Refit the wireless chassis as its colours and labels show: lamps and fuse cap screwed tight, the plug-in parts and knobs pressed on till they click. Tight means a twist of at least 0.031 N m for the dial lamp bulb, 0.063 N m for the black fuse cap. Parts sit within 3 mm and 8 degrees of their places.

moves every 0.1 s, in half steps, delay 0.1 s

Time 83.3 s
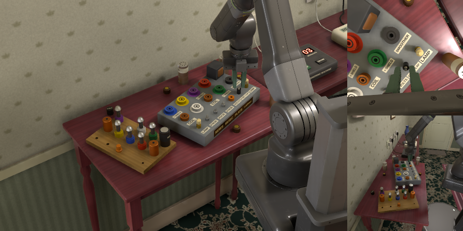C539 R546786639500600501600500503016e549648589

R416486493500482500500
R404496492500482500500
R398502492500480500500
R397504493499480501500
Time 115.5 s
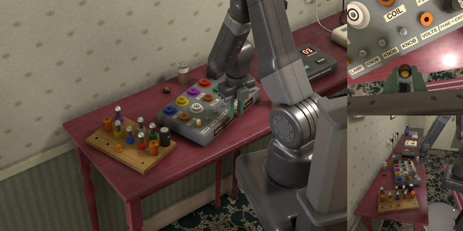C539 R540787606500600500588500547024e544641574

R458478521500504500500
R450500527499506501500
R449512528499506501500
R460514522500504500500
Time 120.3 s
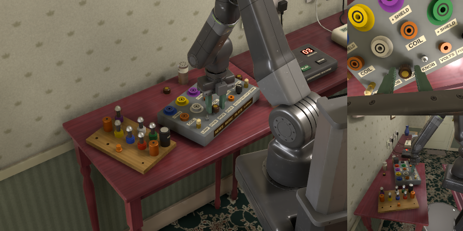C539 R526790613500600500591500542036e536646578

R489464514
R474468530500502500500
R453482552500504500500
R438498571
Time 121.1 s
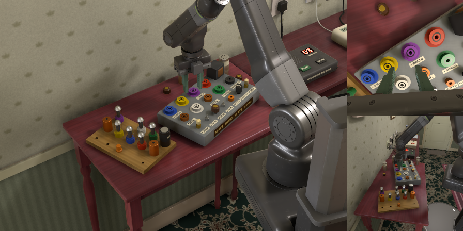C539 R505786638501600499592500539039e529654586

R434524578501502501500
R436530574501504501500
R444538565
R455544554501504501500
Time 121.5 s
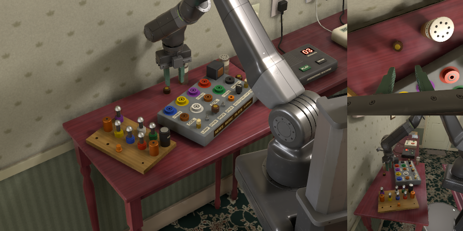C539 R490793655501600499593500537039e520668597

R473540532
R490530513
R499514501
hold
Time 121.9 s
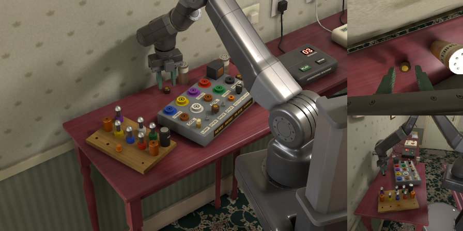C539 R486800659500600500593500536039e516675601

hold
hold
R503510500500502500500
R503522500
R503524500
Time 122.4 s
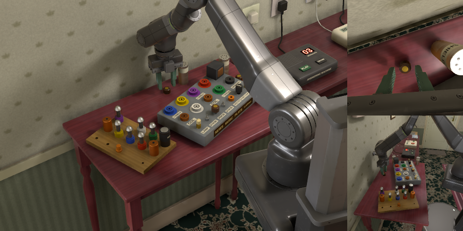C539 R486802659500600500594500535039e515677602

R501518499
R503510497
hold
hold
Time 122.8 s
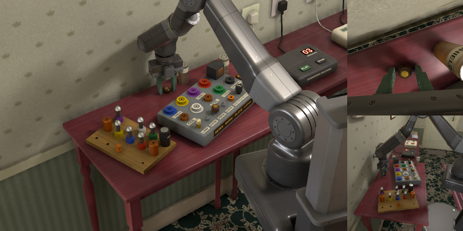C539 R487805659500600500594500535039e515678603

R501498499500500500477
hold
hold
hold
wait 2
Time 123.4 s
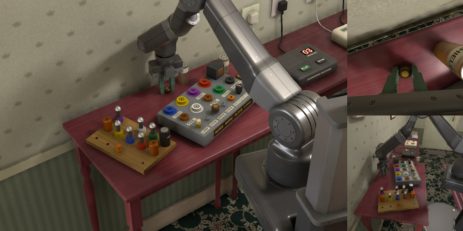C539 R487805659500600500594500535024e515679603

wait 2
R504484498500502500500
R507466496500506500500
R521448484500508500500
R537436469500508500500
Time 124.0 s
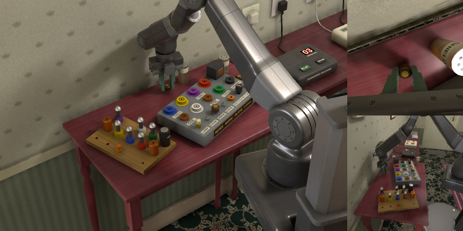C539 R488799658501600500595500532024e517673600

R555436456500508500500
R568446446500508500500
R576458440500508500500
R579466437500508500500
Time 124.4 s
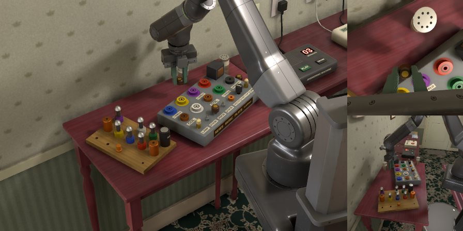C539 R502787647500600500597500526024e527658591

R580472435499508501500
R580476435499508499500
R581482434499508499500
R580490435500508500500
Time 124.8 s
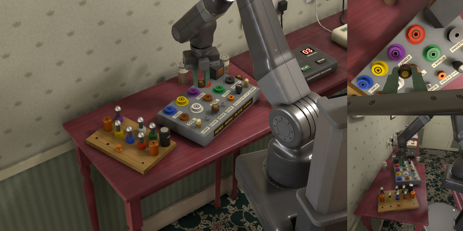C539 R520782633500600500598500519024e538647582

R572504441500508500500
R561516450499508499500
R539524468499508499500
R518524487500506500500
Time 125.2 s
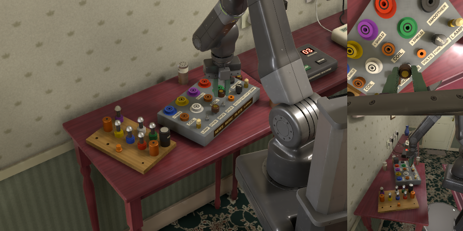C539 R533785622500600500599500513024e543645580

R507514496
hold
hold
hold
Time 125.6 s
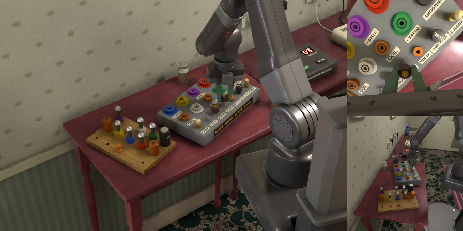C539 R534787622500600500599500512024e542645581

R499502499
R499504499
R500506500
R500508500
R501510499
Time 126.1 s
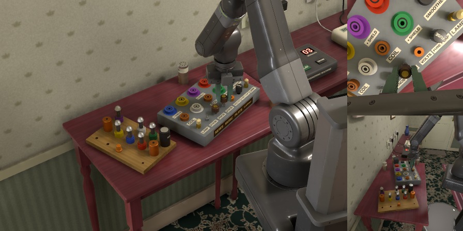C539 R533788622500600500599500512024e541646583

R501510499
R501510499
R501510499
R501510499
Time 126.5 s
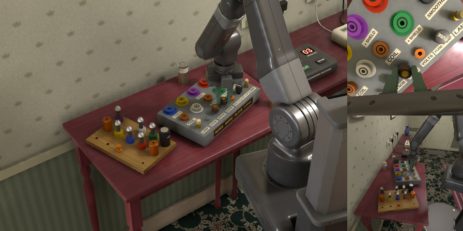C539 R533791622500600500599500512024e540648584

R501514499
R501518499
R501522499
R501526499500502500500
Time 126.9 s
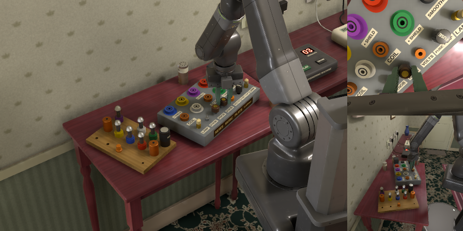C539 R533791622500600500599500512024e540648585

R501532499
R501536499
R500500500
hold
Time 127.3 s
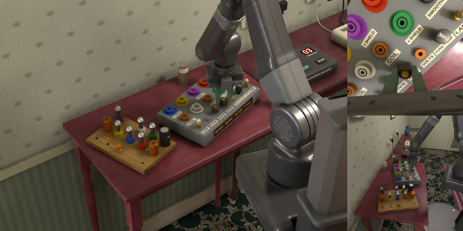C539 R533791622500600501599500512025e540648584

hold
hold
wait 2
R501496499
hold
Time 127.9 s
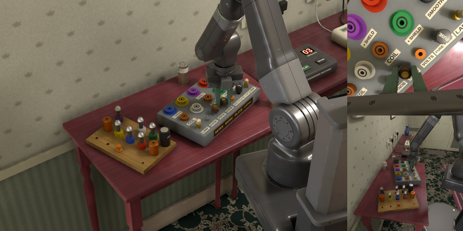C539 R533791622500600500599500512024e540648584

hold
R501498499
hold
hold
hold
R501498499500500500512
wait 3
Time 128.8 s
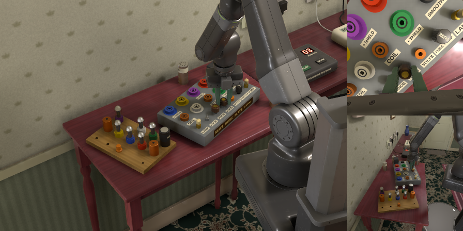C539 R533791622500600500599500512024e539648584

hold
R501498499
hold
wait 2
R501486499
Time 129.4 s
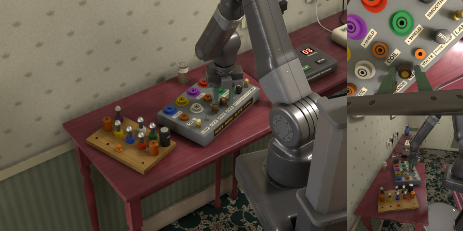C539 R533791622500600500599500512036e540648584

R501472501
R506456508499496501500
R509448522499492501503
R520454549500492500500
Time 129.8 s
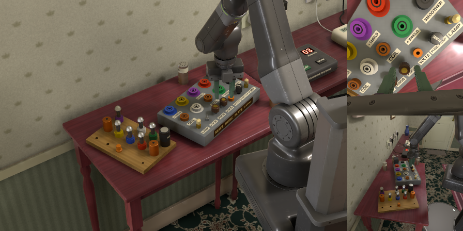C539 R534782625500600500599500515036e545644580

R526468574500492500500
R532482588500490500500
R534492592500490500500
R534498592501492499500
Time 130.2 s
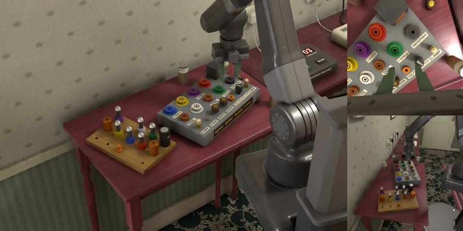C539 R540778643499600499598501521039e550646587

R534502592501492499500
R534506592500492500500
R532510591501492501500
R531516581503492500500
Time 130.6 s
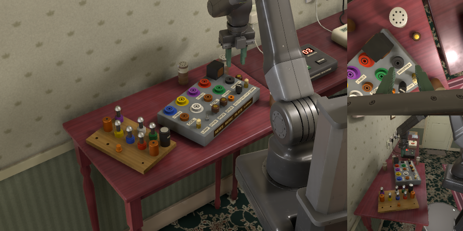C539 R548779664499600499596501527039e553654600

R525520567501492499500
R515522542501492499500
R509520520501494501500
R503510506501496501500
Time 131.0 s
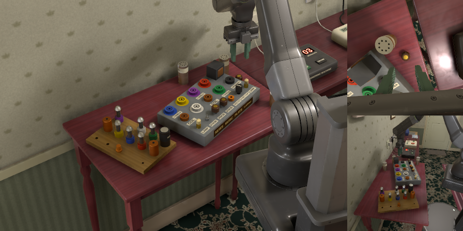C539 R551784675499600499594501533039e554661608

hold
hold
hold
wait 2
R497498497
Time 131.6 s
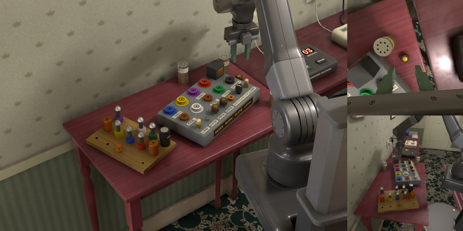C539 R551785675499600500594501534039e554661608

hold
hold
hold
R501512499
R501528499
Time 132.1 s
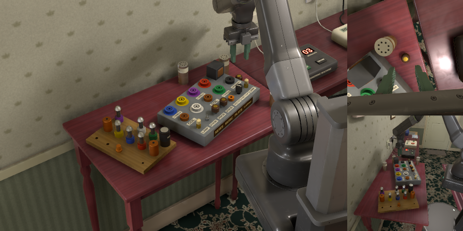C539 R551785675499600500594501534039e553662609

R500552497
R501568496
R501568496
R500558497
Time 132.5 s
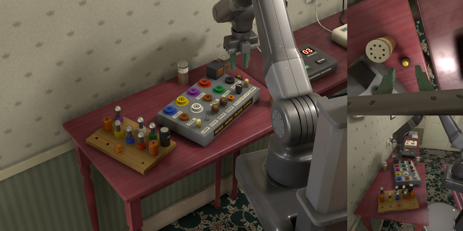C539 R551797675499600500594501534039e552669615

R500540497
R501522499
R501508499
hold
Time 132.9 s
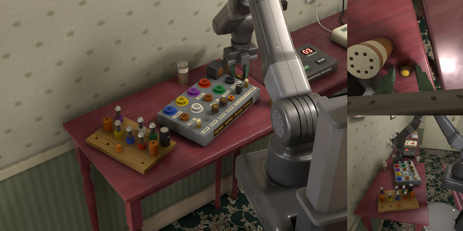C539 R551805675499600500594501534039e551673618

hold
R500498497500502500477
hold
hold
